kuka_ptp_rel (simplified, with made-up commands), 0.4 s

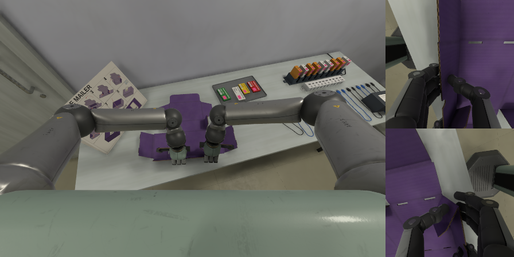R joints 67 24 -106 101 -69 -26 -13, 393 -89 58, 0 -1 -100, -100 5 0, 11, tips 0 -10 137, 23 17 143, 0 19 144, -23 21 144. L joints 59 22 -97 100 -76 -32 -15, 378 66 54, 0 1 -100, 100 0 0, 0, tips 0 4 140, 23 -11 146, 0 -10 145, -23 -8 146. Torso joints 871. Base. Head 0 60. Camera 122 0 800, 50 0 -87, 0 -100 0

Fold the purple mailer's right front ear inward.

R: PTP_REL {A1 0.02, A2 3.45, A3 -0.38, A4 2.45, A5 0.73, A6 -0.60, A7 -1.31}
R: GRIP(39.3)
R: SET_thumb({thumb_x 0.0, thumb_y -8.6, thumb_z 4.4})
R: SET_index({index_x 0.0, index_y 3.7, index_z 1.6})
R: SET_middle({middle_x 0.0, middle_y 4.4, middle_z 1.7})
R: SET_ring({ring_x 0.0, ring_y 3.1, ring_z 1.7})
